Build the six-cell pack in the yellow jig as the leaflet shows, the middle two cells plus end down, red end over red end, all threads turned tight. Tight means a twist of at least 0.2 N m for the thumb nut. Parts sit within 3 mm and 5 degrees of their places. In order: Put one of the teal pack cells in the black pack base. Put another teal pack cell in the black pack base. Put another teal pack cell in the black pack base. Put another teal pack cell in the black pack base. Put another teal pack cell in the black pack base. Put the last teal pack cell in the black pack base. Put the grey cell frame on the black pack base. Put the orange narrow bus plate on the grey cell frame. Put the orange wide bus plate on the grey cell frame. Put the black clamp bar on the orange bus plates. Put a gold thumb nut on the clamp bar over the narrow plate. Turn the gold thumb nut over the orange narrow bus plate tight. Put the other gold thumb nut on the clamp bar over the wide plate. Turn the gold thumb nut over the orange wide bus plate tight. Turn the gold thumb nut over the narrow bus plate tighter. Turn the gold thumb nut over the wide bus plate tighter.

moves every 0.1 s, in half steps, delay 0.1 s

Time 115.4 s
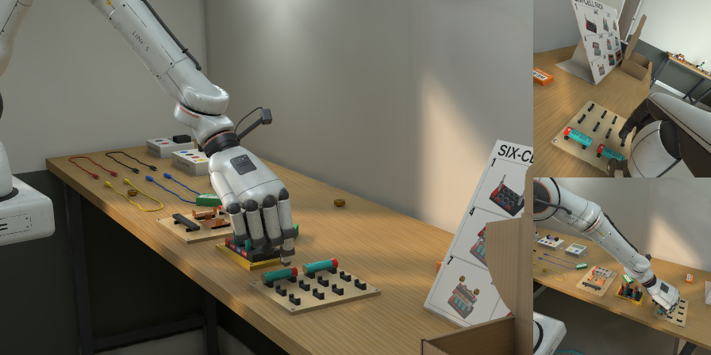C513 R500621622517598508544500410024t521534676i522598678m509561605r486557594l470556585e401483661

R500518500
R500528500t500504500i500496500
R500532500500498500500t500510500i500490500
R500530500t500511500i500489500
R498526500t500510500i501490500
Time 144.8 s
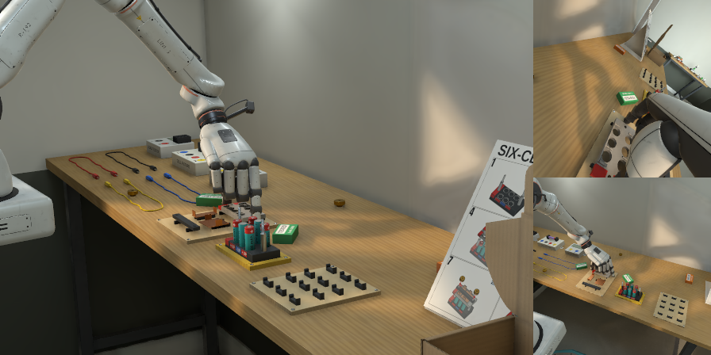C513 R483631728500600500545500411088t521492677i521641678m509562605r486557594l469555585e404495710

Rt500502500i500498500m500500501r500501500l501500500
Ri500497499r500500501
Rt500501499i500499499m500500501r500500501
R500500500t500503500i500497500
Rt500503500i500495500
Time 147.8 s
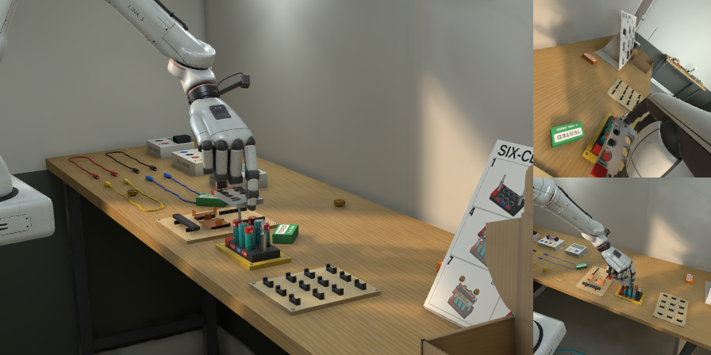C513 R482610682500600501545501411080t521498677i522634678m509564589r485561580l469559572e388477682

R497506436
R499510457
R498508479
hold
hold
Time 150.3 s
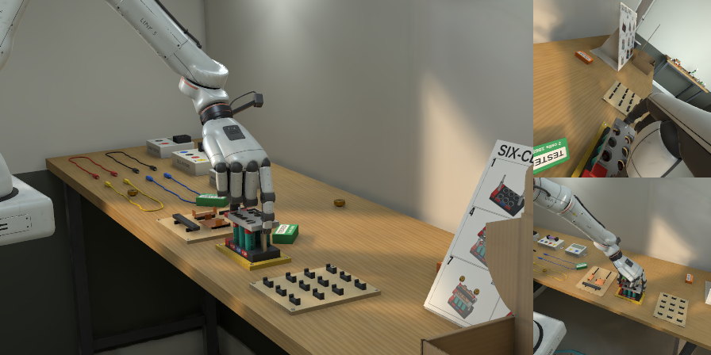C513 R489618668501600500546500411080t521498677i522634678m509564589r485561580l469559572e396481680

R498510500
R498504500
hold
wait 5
R498498502
hold
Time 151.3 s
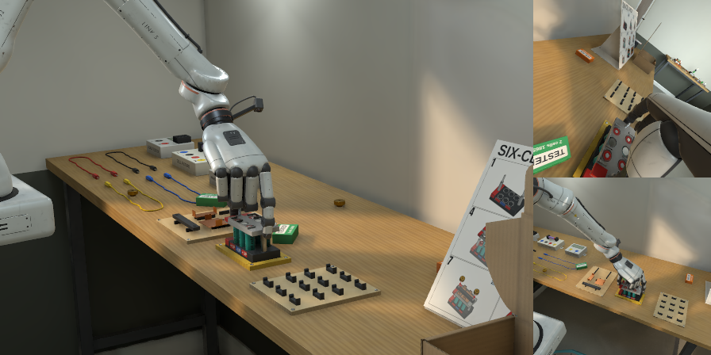C513 R489620668501600500546500411080t521498677i522634678m509564589r485561580l469559572e398482681

R498498500
hold
Rt500506501i500494501
Rt500501500i499500500
Rt500499500i500501500
Rt500498500i500501500
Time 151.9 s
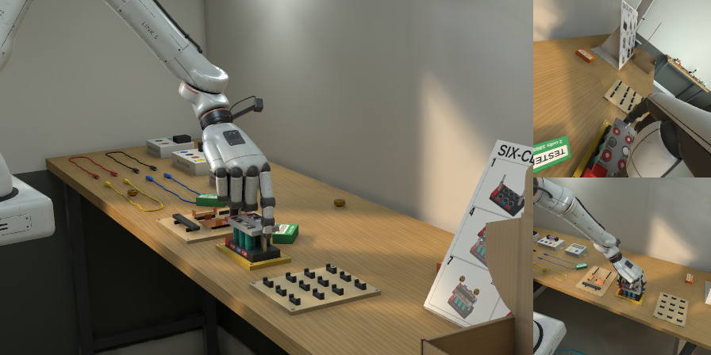C513 R489620668501600500546500411080t521497677i521634678m509564589r485561580l469559572e398482681

Rt500498500i500502500
Rt500498500i500502500
Rt500498500i500504500m500499502r500499502l500499502
Rt500498500m500499508r501496505
Rt500498500i500502500m500499508r500497509l501498507
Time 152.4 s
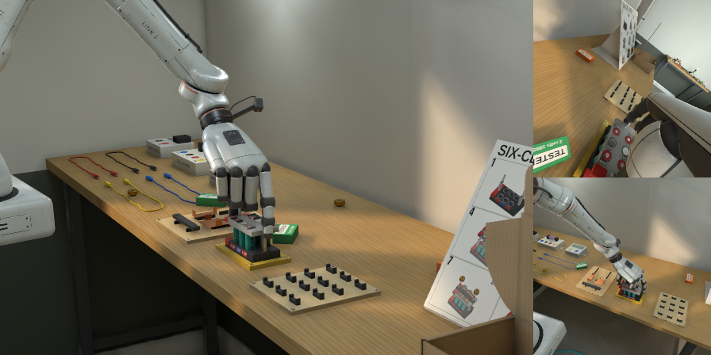C513 R489620668501600500546500411086t521494677i521639678m509564590r485560580l469559572e398482681

Ri500501500m500500509r500499506l501499505
Rm500499508r500500504l502497505
Rm500499507r500500503l501498504
R498490500r500499504l501498504
R498478500r500500503
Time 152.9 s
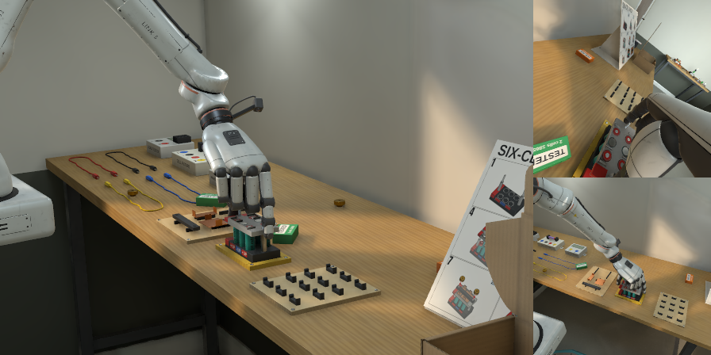C513 R489620668501600500546500411089t521492677i521641678m509562605r486557590l470555581e398482681

R497458504502504500500r500500503l500501502
R494440511502508500500
R489442524500516500500t500505500i500494500l500501501
R482468539500526502500t500510500i500489500
R477488550500532502500t500510500i500489500
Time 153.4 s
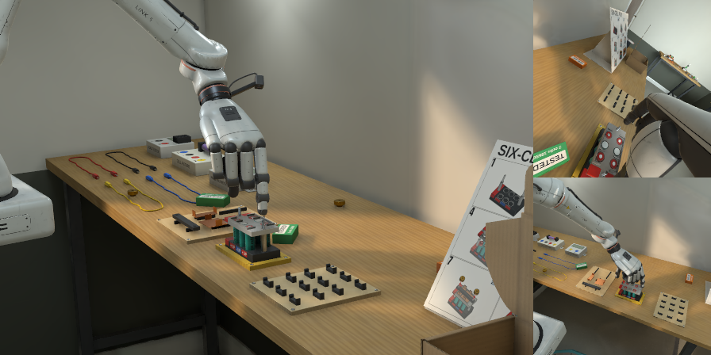C513 R487608672502600501537500407083t521495677i521637678m509562605r486557594l470555584e391478680

R477498552500534502500t500510500i500489500
R477500552502534502500t500510500i500489500
R477500552502534502500t500509500i500489500
R477500552502534502500t500509500i500489500
R477500552502534502500t500509500i500489500
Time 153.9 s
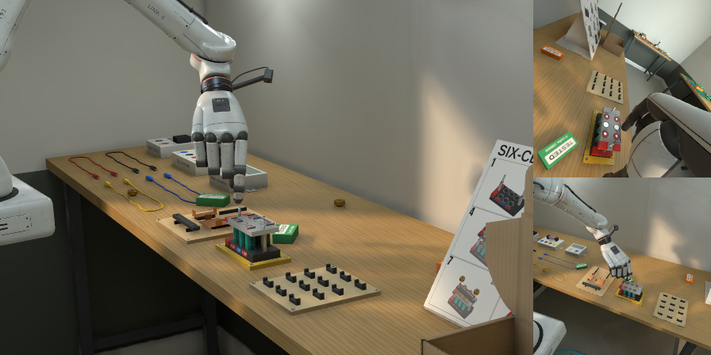C513 R481607686502600500506500400057t521511677i521618678m509562605r486557594l470555584e395481687

R475500552502534502500t500509500i500495500
R475500550502534502500t500509500i500495500
R477500550502534502500t500499499i500496499
R477500550502534502500t501503499i501491499m500500497r500500497l501500498
R477500552502534500500t500503500i500499500m500500501r499500500l500500501
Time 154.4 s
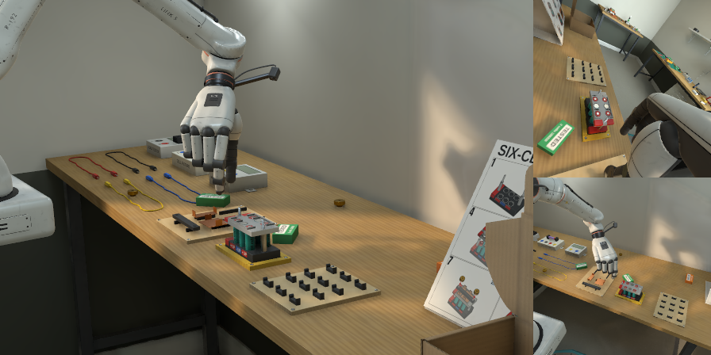C513 R475607700501600499474500403042t522521677i521607678m509562605r486557594l470555584e400486694

R477500552502534500500t500505500i500498500m500500501r499500500l500500501
R477502550502534502500i499504500r500500501
R478502548502534502500
R478506546502534500500i500502500
R478510545502534500500
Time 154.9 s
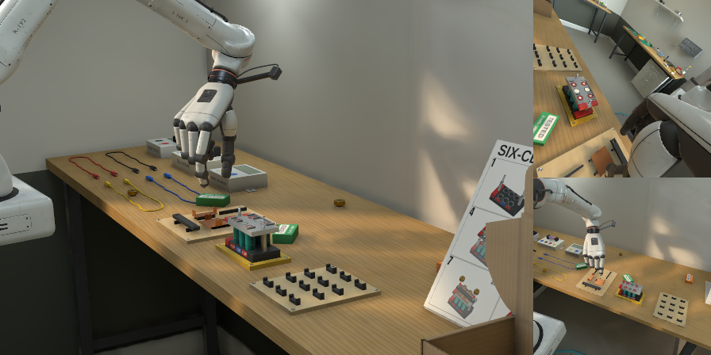C513 R470607714501600499445500416038t522525676i521608678m509562605r486557594l469555584e404491700

R479514543504534501500
R481520541504534503500
R482526537502534502500
R485534534502534500500
R486536528502530500500
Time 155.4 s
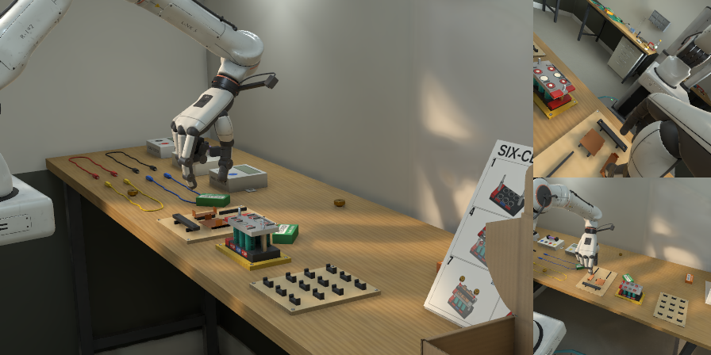C513 R465612725500600499422499438038t522526676i521608678m509562605r486557594l469555584e409497704

R489536522502528500500
R490530518502522500500
R491522512502516500500
R495512505502510498500
hold
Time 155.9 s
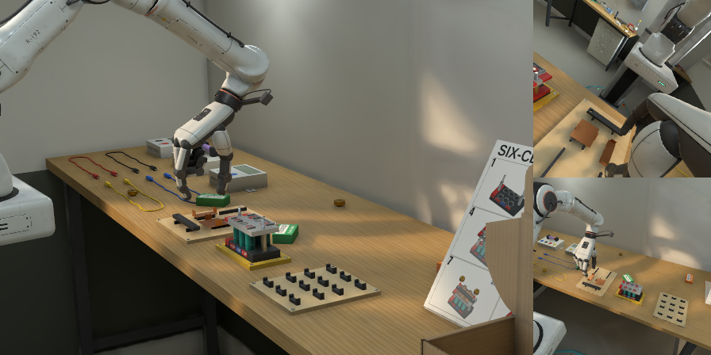C513 R462620731500600499411500455038t522526676i521608678m509562605r486557594l469555584e413502706

hold
hold
R497512495
R495524493
R495530493
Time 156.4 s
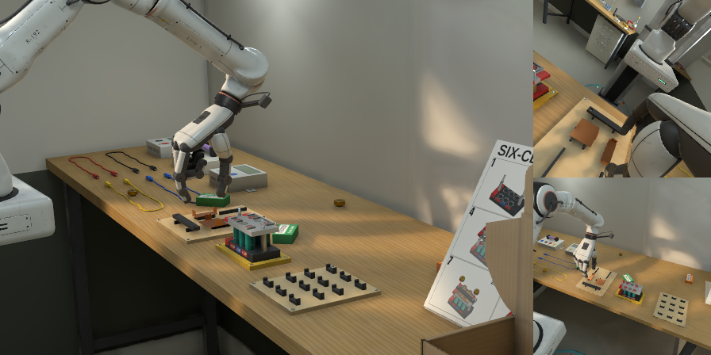C513 R462622730500600500410500456038t522526676i521608678m509562605r486557594l469555584e414502706

R497528495
R498524498
R498520500
R498512500
hold
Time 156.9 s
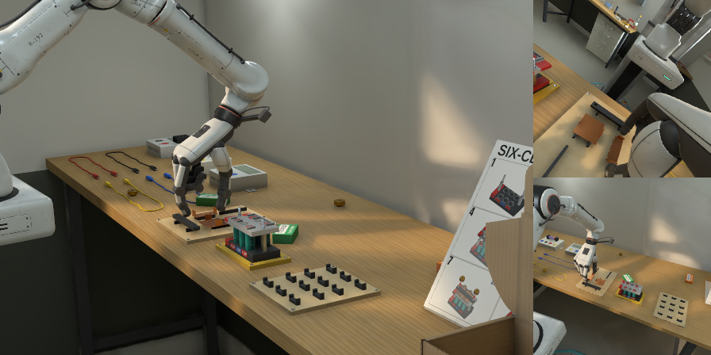C513 R462630730500600499410500456038t522526676i521608678m509562605r486557594l469555584e416505707

hold
Rt500502500i500498500
R500500498t500503500l501500500
Rt500507500i500494500m500500496r500501496l501501497
Rt500508499i500494499m500499495r500500496l501501496
Ri500496500m500500495r500500496
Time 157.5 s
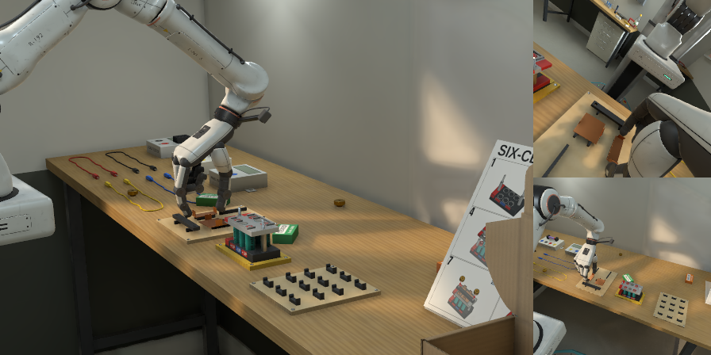C513 R462630730501600500410501456034t521528676i522605678m509562604r486557593l470556584e416505707

Rt500507499i500495499m500500495r500500496l501501496
Rm500500496r500500496
R498500498i501494499m500500496r500501496l500501497
Rm500500496r500501496l500501497
Rm500500496r500501496l500501497
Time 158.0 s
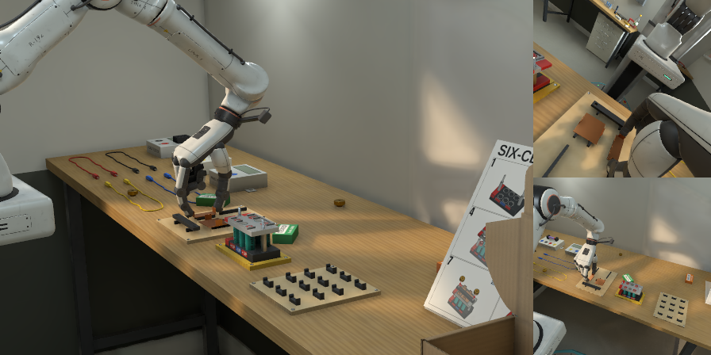C513 R462630730501600500410500456028t521532676i521602677m509561597r486557586l470557578e416505707

Rm500500496r500501496l500501497
hold
Rm500501497r499502498l500501498
R498496500
R498480498m500502498r499502498
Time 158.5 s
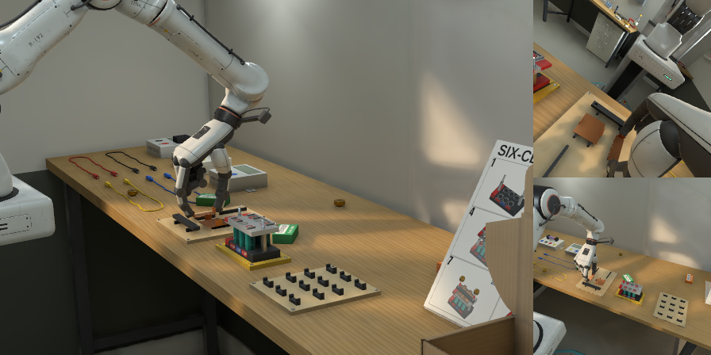C513 R462630730501600500410500456029t521532676i522602677m509562590r486559581l469559573e416505707

R501458496
R502432490
R506414481
R514412462500498500500
R523422441
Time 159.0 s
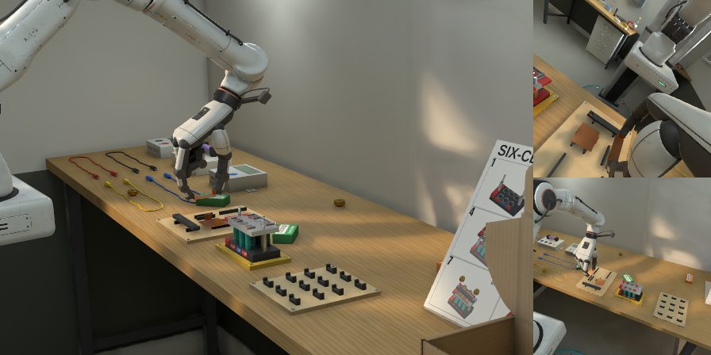C513 R463616728501600500410501456030t521532676i522602677m509564588r485561579l469560572e412499704

R531446421
R538470406
R542490398
R544498399t501506499
R542502398
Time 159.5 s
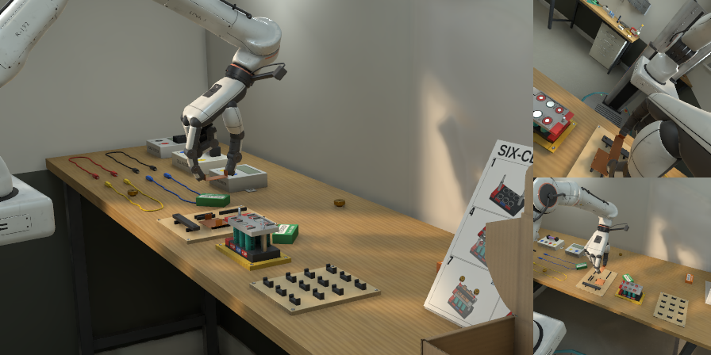C513 R472604707501600501411501455030t521532676i522602677m509564588r485561579l469560572e411494693

R542502398
R542500398
R538502406
R530518427
R520536453
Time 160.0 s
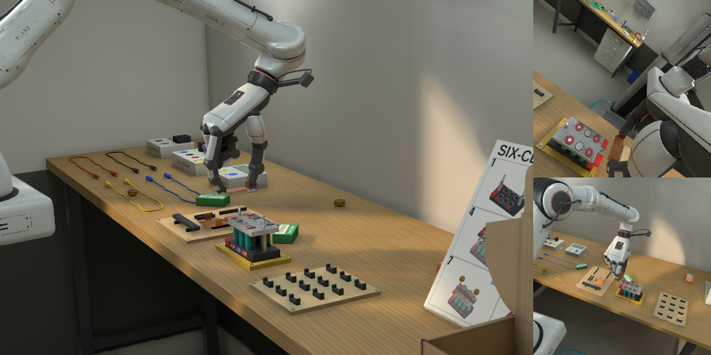C513 R483604681500600501410501455029t522532676i522602677m509564588r485561579l469560572e417497683

R509542477
R502538492
R498520500
hold
hold
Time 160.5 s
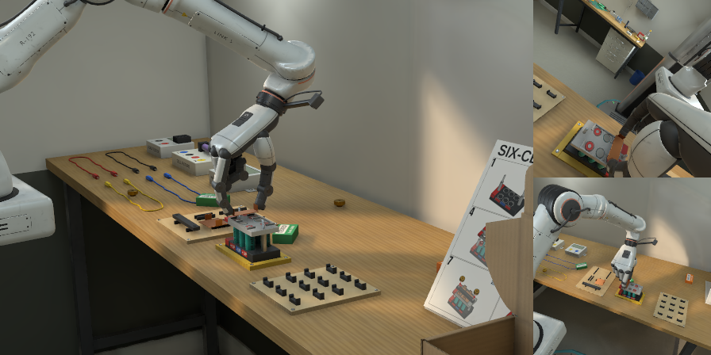C513 R486614674500600500411500455029t522532676i522602677m509564588r485561579l469560572e422501681

R498498500
R498500500
R500506500498498502500
R502510502497498504500
R502512502
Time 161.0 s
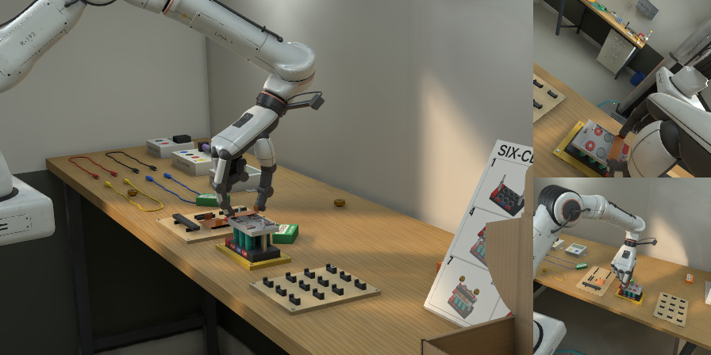C513 R486614674500600499411499454029t522532676i522602677m509564588r485561579l469560572e422502681

R498510500
hold
R498500500
hold
hold
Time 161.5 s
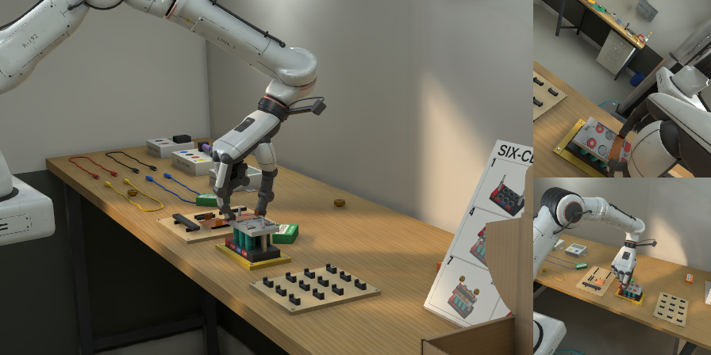C513 R486616674499600499411498454029t522532676i522602677m509564588r485561579l469560572e424503682

Rt501504500i500496500
Rt500501500i500499500
Rt500499500i500501500
Rt500499500
R498498500t500498500i500502500
Rt500498500i500502500
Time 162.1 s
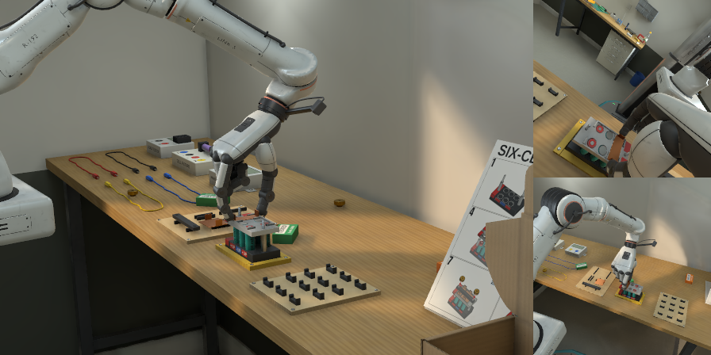C513 R486616674499600499411499455032t522531676i522603678m509564588r485561579l469560572e424504682

Rt500497500i500503500
Rt500496500m500498507r500500504l501497504
Rt500496500i500502500m500497510r500498505l500498504
Rm500499512r500497510l501497508
Ri500501500m500500509r500499506l501499504
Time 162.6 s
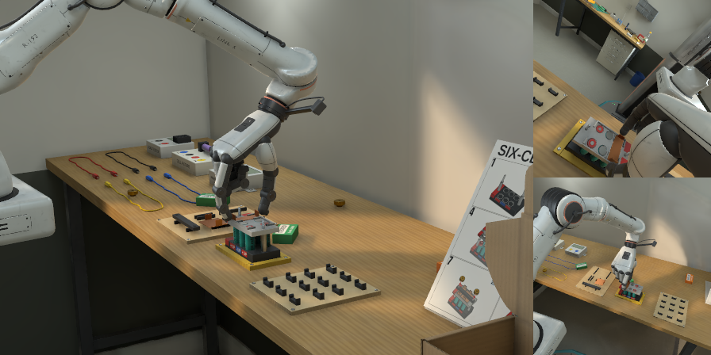C513 R486616674499600499411499455037t521526676i521607678m509562595r486560583l469557575e424503682

Rm500501506r500500505
R498494500r500500503l501500502
R498480500m500500502r500500503
R498466502500498500500r500500503l500500502
R491460512500488500500r500499502l500500503
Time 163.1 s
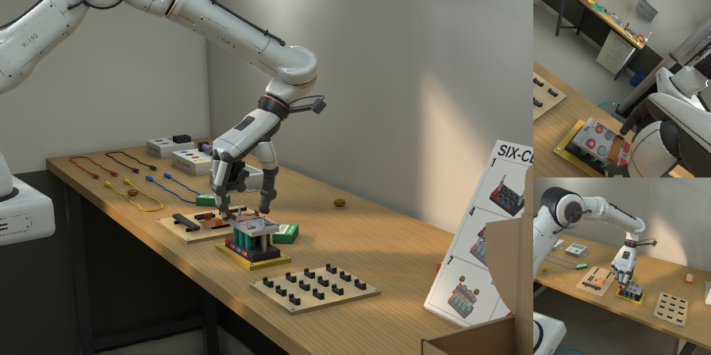C513 R486615674499600499411498455038t522525676i521608678m509562605r486558591l470556582e423503682

R484464525500476500500t500497500i500503500
R482476535500466500500r500499501
R482490537498462500500t500497500
R482498539498462500500
R482498539500462500500
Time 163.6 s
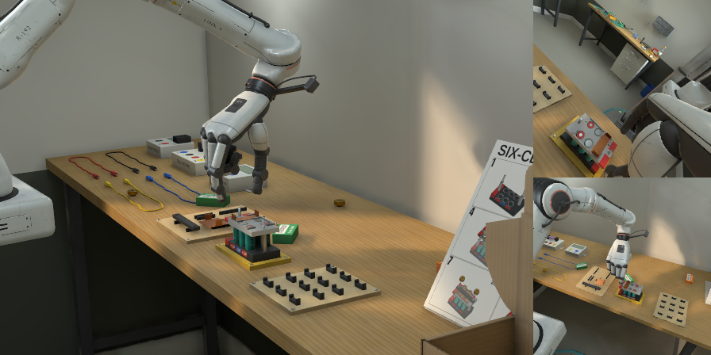C513 R483608681499600499424499435042t521522676i521610678m509562606r486557594l469556584e416496686

R480498539500462500500
R480498537500462500500
R480498539500462500500
R482498539502462500500
R482500537502462500500
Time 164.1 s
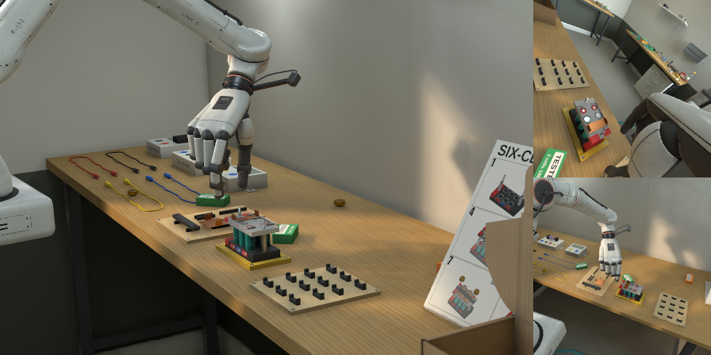C513 R478608691500600499452499412043t522522676i521611678m509562606r486557594l469556584e407490692

R482500535500462500500
R480504535500462500500
R482506535500462500500
R483508531500462500500
R483512531502462500500
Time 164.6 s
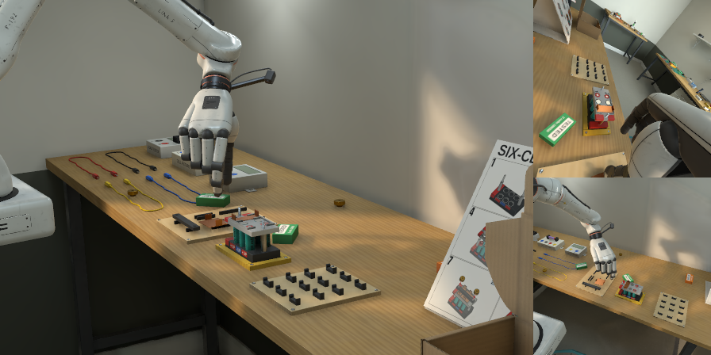C513 R474609701500600499483499401043t522522676i521611678m509562606r486557594l469556584e399485695

R484516529502462498500
R486520526500462498500
R487526524500462498500
R487530524502462500500
R488528520502466500500
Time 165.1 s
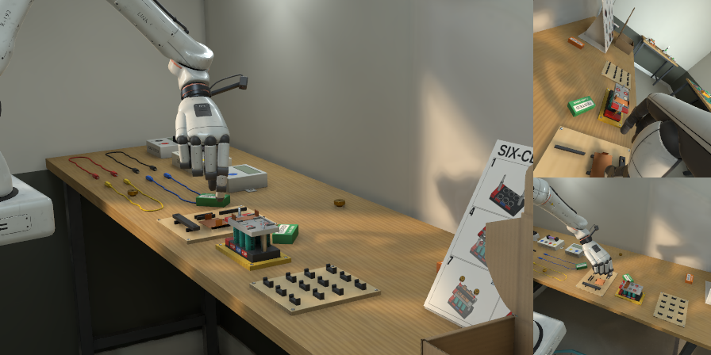C513 R470614710500600499524499403043t522522676i521611678m509562606r486557594l469556584e392482697

R490524516500470498500
R493518513500478498500
R494510507502486500500
R498502502502492500500
R498500500
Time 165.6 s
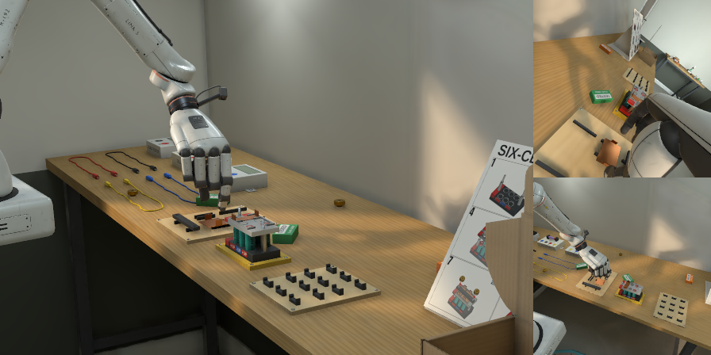C513 R468620714500600500546500411043t522522676i521611678m509562606r486557594l469556584e390482698

hold
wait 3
R501498496
hold
hold
hold
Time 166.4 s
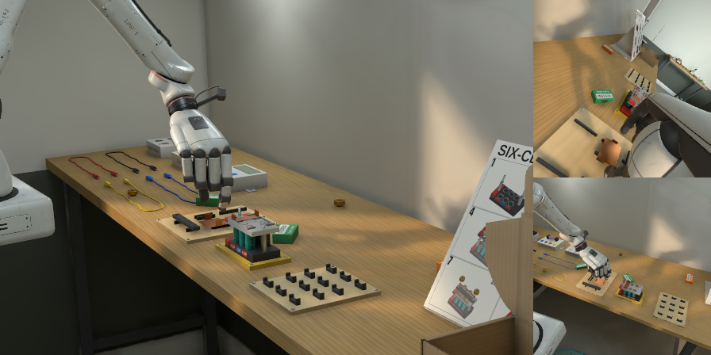C513 R468621714500600500548500412043t522522676i521611678m509562606r486557594l469556584e390482698

R497510495
R498524491
R498530491500498500500
R497528493
R498524498
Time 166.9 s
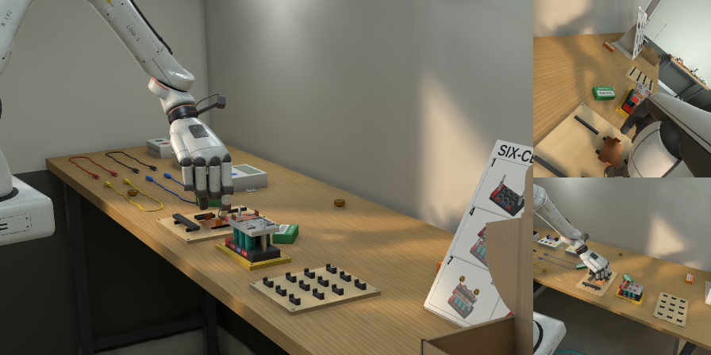C513 R468625713500600500548500412043t522522676i521611678m509562606r486557594l469556584e392483699

R498522498
R498512498
hold
hold
Rt500504500i500498500
Rt500506500i500496500
